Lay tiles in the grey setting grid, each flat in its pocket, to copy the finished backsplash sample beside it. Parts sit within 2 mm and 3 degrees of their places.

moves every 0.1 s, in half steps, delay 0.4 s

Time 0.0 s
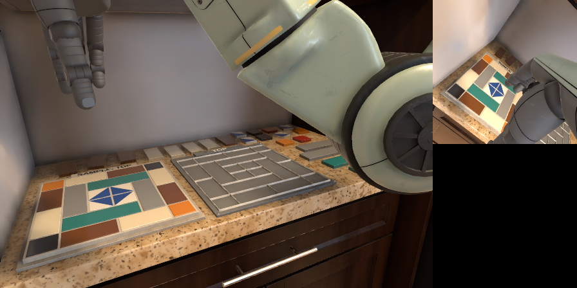C520 R456514337500600500449500586115t519487648i527625649m505626650r484626645e535519307

hold
Rm500498500
Ri497500500m500477498r500488501
Ri495500500m501448482r500451492
Ri493500499m502436455r502430465
Rm502455450r503442438
Rm502481465r503474446
Rm501496487r501495471
Rm500499493
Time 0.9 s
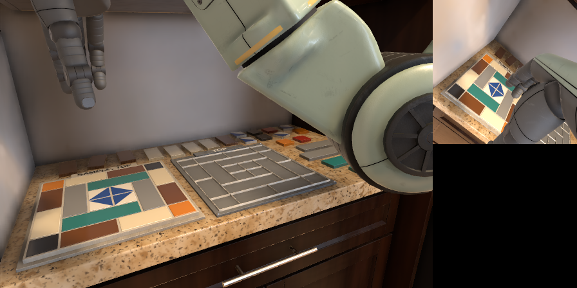C520 R456514337500600500449500586098t519487648i523624649m506584639r483590643e535519307

Ri500501500m500500494
R504502505t500503501i500497500m500500496
R510506514t500507501i500493500
R519512529t500510501i500491500
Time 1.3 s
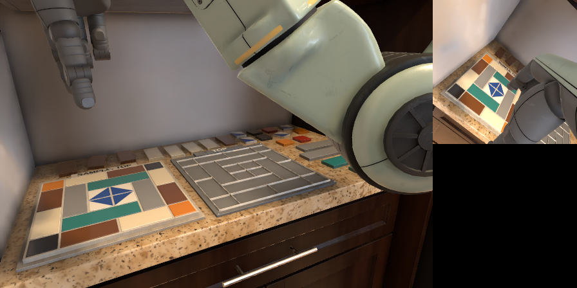C520 R456514337500600500449500586081t520487647i520621650m508553595r486548581e535519307

R529518543t500511500i500491500
R540526555t500510500i500490500
R548530568500502500500t500510500i500490498
R554534574t500510500i500489492
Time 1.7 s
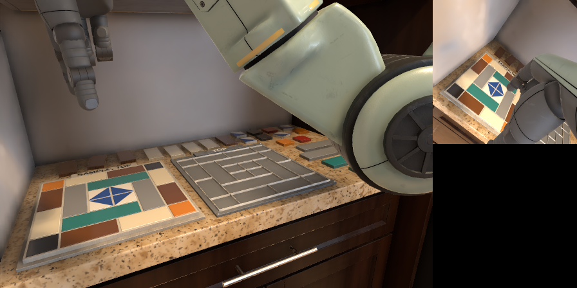C520 R458515339500600500449500586072t520492649i520615650m508553590r487548580e536521309

R558534575t500510495i500495494
R561534574500502500500t500510488i500496491
R563534575t501506497i500497499m500500499r500500499
R564536574t500508504i501488494m500500496r500500497
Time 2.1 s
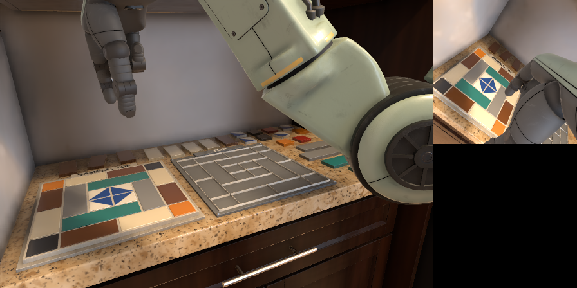C520 R467521353500600500450500587052t520505649i520601649m508553590r487548580e544528317

R564536574t500499501i500500498m500499500r500501500
R565534572500502500500t500501495i500502500m500500501r500500501
R567534569t500506494i500498501m500500499r500500499
R570536568501502498500t500513496i501489499m500500496r500500496
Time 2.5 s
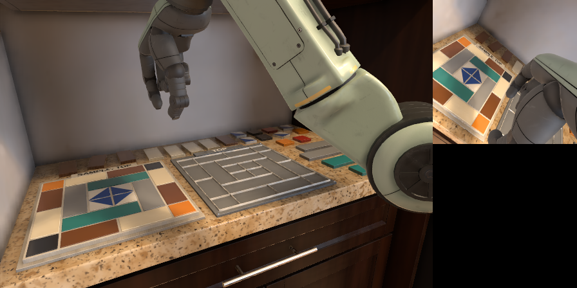C520 R481529370499600500451500587037t520517643i520594641m508553589r487548580e556536325

R570534568t500509499i501491498
R571534566t499493499i499507500m500500503r500500502
R572536565500502500500t499493500i499506500m500500502r500500502
R573536563t500491497i499509500m500500503r500500503
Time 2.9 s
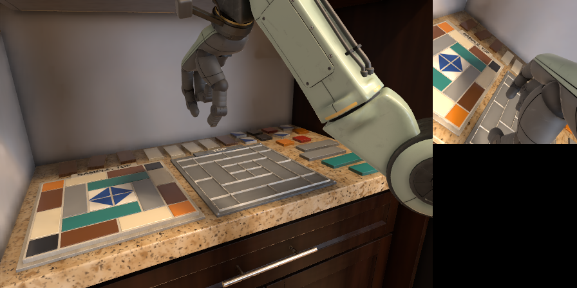C520 R496537386500600500451500587030t520522640i521590639m508553588r487548578e567542330

R573534560t501496498
R576534560t499497499
R577534558500502500500t500499500
R578534556t500499500
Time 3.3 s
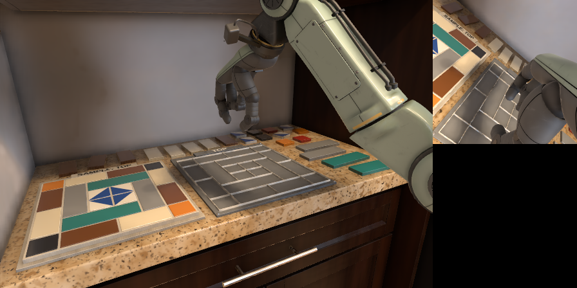C520 R512545401500600499452500588031t519522639i521591638m508552588r487549578e579546334

R578534556
R581536556501502498500
R582536554
R581534551
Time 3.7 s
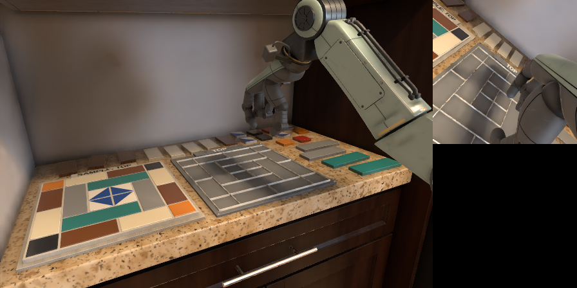C520 R529553414500600499453501588036t520518637i520595638m508552589r487549579e589549336

R582536550502502501500
R583536548
R584536546
R586534545501502498500
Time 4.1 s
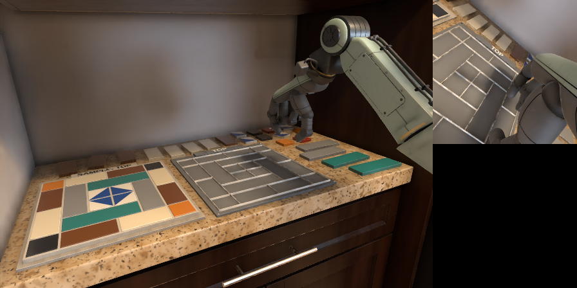C520 R547561426500600499453501588037t520518637i520595638m508552589r487549579e598550338

R586534545
R585534542
R583534538500502500500
R573530531
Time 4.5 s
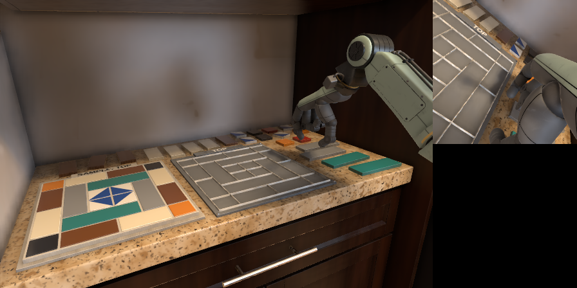C520 R566569437500600499454500589037t520518637i520595638m508552589r487549579e606551339

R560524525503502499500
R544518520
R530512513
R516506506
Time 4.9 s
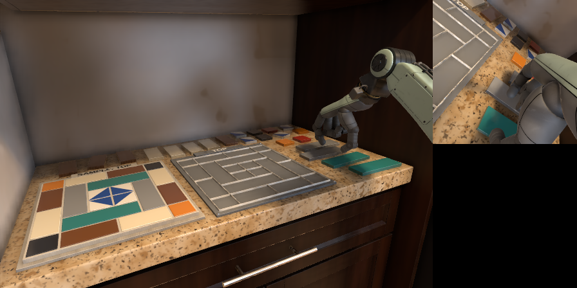C520 R584577446500600499455501589037t520518637i520595638m508552589r487549579e612550343

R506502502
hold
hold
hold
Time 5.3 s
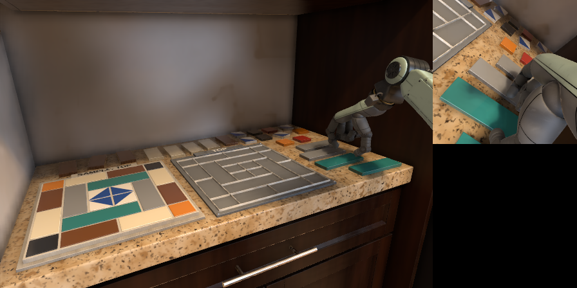C520 R593580450500600500455500589037t520518637i520595638m508552589r487549579e615549343

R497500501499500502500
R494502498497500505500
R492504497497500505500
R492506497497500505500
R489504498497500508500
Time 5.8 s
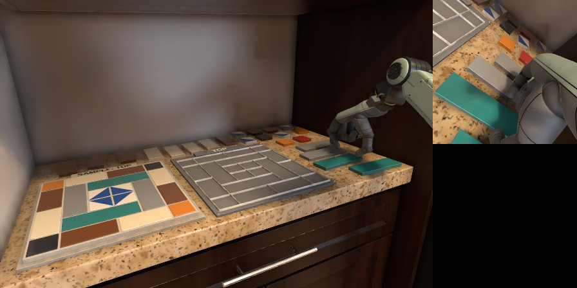C520 R594580450500600500456500590037t520518637i520595638m508552589r487549579e615549344

R491504499497500508500
R492504497496500507500
R492504497496500507500
R492504497498500506500
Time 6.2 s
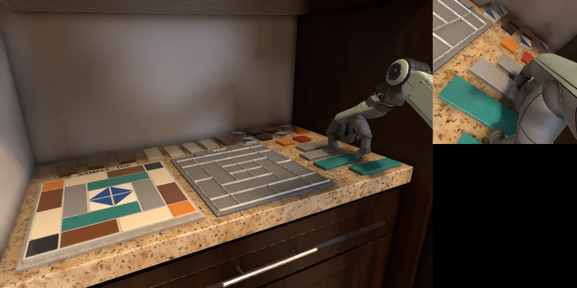C520 R592581450495600497455500590037t520518637i520595638m508552589r487549579e615549344

R489506498498500506500
R491506496496500507500
R492504497496500507500
R491504499497500508500
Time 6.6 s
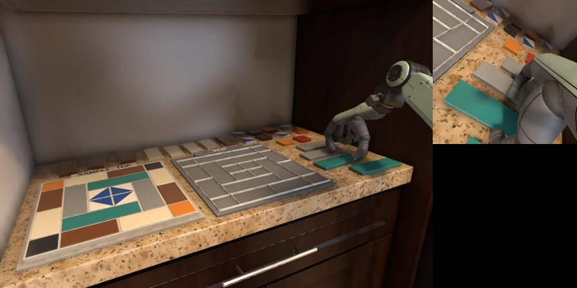C520 R590582449490599495455500590037t520518637i520595638m508552589r487549579e615549344

R491504499497500508500
R494506498
R498510499
R501510498
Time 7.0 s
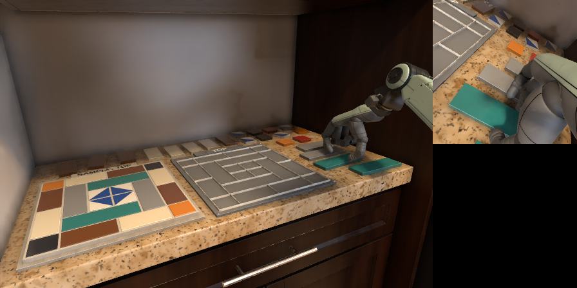C520 R587583448485599492455500589037t520518637i520595638m508552589r487549579e615549345

R500508500
R500506500
R500506500
R500506500
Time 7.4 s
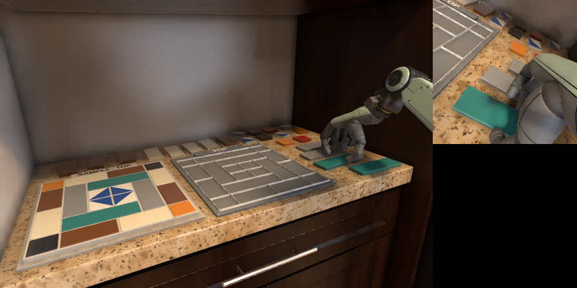C520 R586585448483598491455500589037t520518637i520595638m508552589r487549579e615549344

R500506500
R500508500
R500510500
R500510500
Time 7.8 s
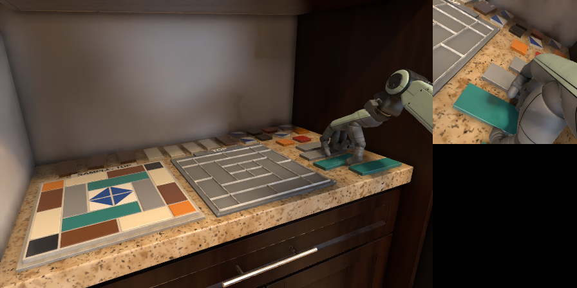C520 R586587448483598491455500589037t520518637i520595638m508552589r487549579e615549344

R500500500
Ri500502501
hold
Ri499502501
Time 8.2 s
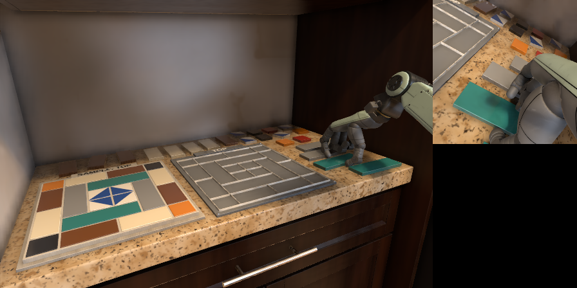C520 R586587448482598492455499589036t520518637i520593638m508552589r487549579e615549344

Ri499503501
hold
R499500502t501504494i501498494
R499496502497498501500t500503499i500498499
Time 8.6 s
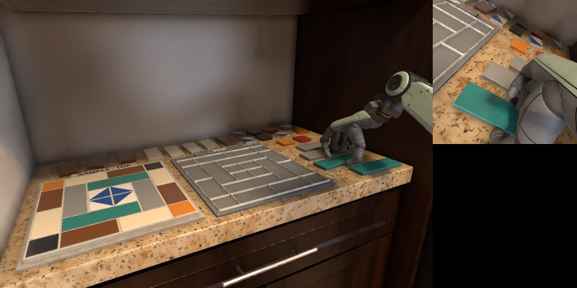C520 R586587448482598492455500589036t520517637i520594638m508552589r487549579e615549344

R500492500t501508499i501491499m500500497r500500498
Rt501513497i502487497m500500496r500500496
Rt500499497i500501497m500500501r500500501
Rt499495500i499506500r500500502
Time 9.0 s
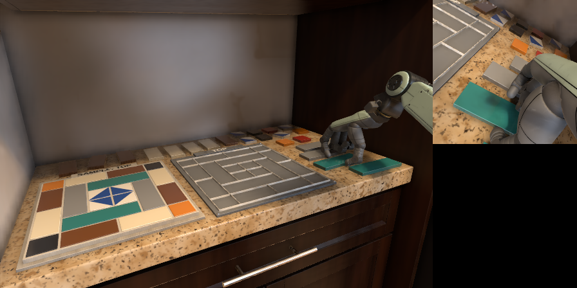C520 R586587448482598491455500589033t521520634i521593635m508552589r487549579e615549344

Rt502497496i500503496r500500503
R500504500t501498497i500501496
R500512500i500501498
R500514500t500500499i500500499
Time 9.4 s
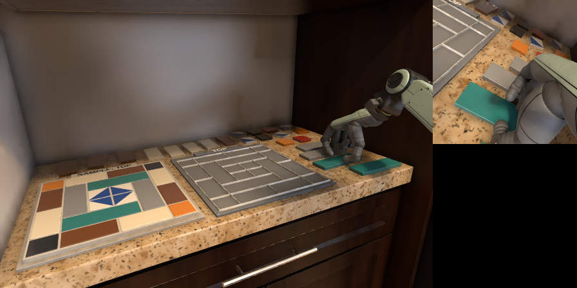C520 R586586448482598490455501589028t521524633i521589634m508552589r487548579e615549345

R500508500t500504499i500496500
Ri501496499
Ri500498500
Rt500500499
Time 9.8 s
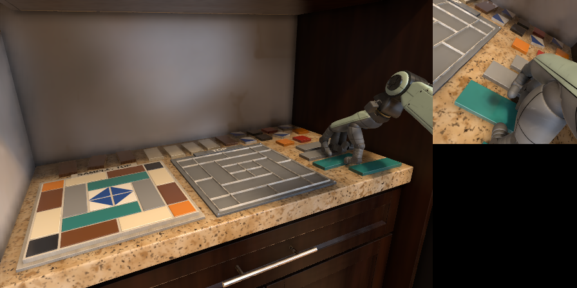C520 R586588448482598490455501589029t522523630i522590631m508552589r487548580e616549344

Rt500504499i500496499m500500499r500500499
Rt500507498i501492497m500500496r500500496
Rt501506499i501494498
R498502499t501507498i501493498m500500496r500500496
Ri501492498m500500496r500500497
R500500500t501508498m500500496r500500497
R500490500i502491497m500500496r500500497
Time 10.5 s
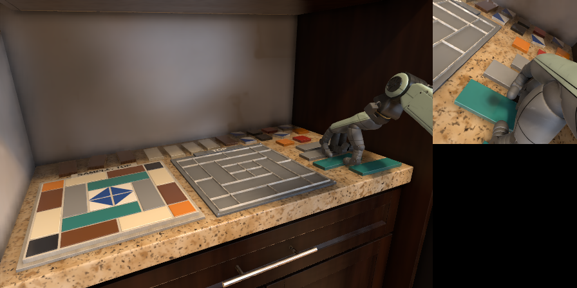C520 R586588448482598490455501589025t522526629i522587630m508552587r487549577e616549344

R497476498500502500500t501509498i502490497m500500497r500501497
R479464491t501510497i502489496m500501497r500501497
R460464481498500499500t500511497m500501497
R436474467497500498500i501489496r500501498
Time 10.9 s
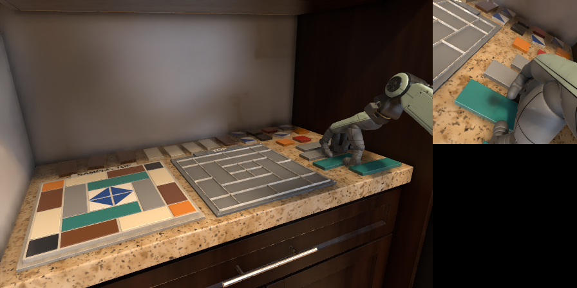C520 R586588448482598490455501589024t522526629i522587631m508552582r487549573e616549344

R417486459496500499500
R406494454493500500500t501512496m500501498r500501498
R404496453494502498500
R404498453494502498500
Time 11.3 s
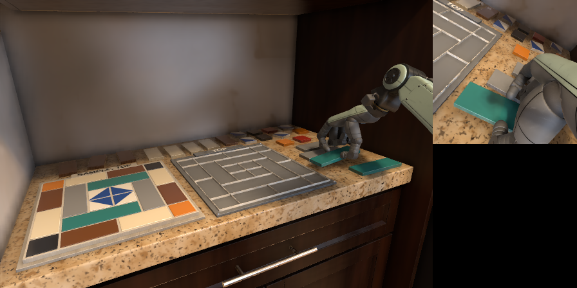C520 R580581445483598490455501589025t522526629i523586631m508553578r487550570e612550343

R404498453493500500500
R406498454494500501500
R406500454494500501500
R406500454494500498500
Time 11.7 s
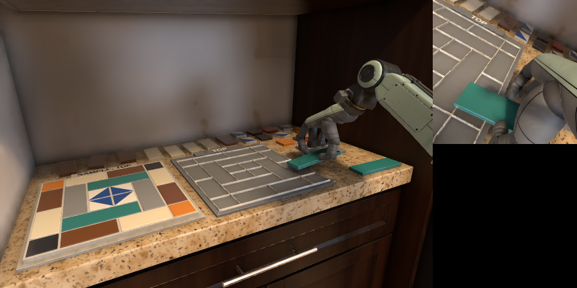C520 R559580434484598486456506590025t522526629i522586631m508554576r487551568e605551338

R410498455494502498500
R424500462
R438500471497500501500
R457500478
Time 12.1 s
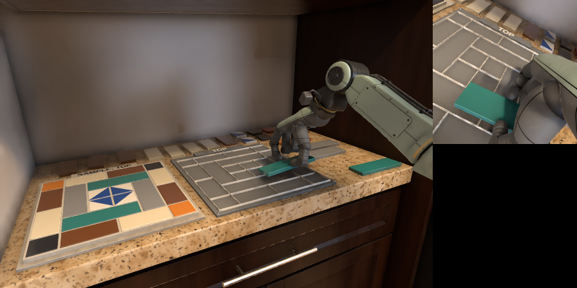C520 R538580424484597481457510590025t522526629i522586631m508554576r487551568e597551336

R473500487497500501500
R489502495
R498500499
hold
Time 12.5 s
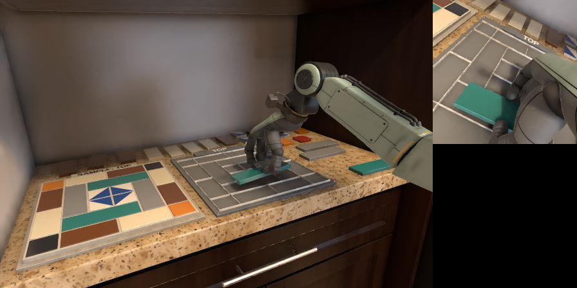C520 R521580416485596478458513590025t522526629i522586631m508554575r487551568e592550335

hold
R502506501500500507500
R502514501499500512500
R501518498
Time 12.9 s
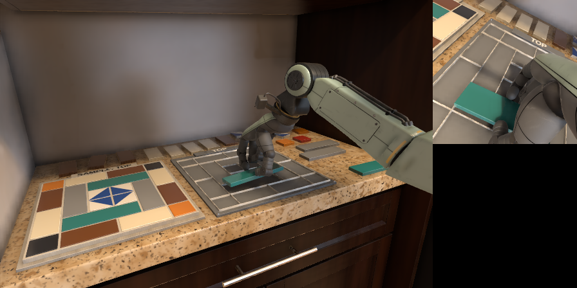C520 R519581414485596478458514589025t522526629i522586631m508554575r487551568e591550335

R501516498
R500512500
R500508500
hold
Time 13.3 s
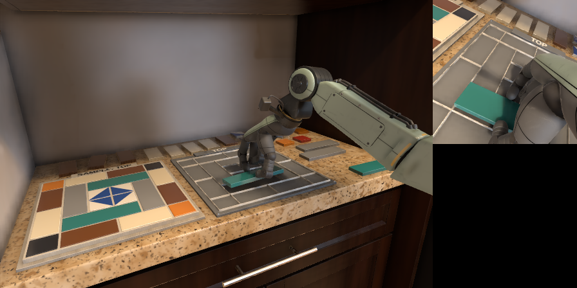C520 R519583415480595477457512589025t522526629i522586631m508554575r487551568e593551333

R500500500
R497500501
R494502501502500501500t500509497i501491497r500501500
R496504499513500506500t500503499i500497499
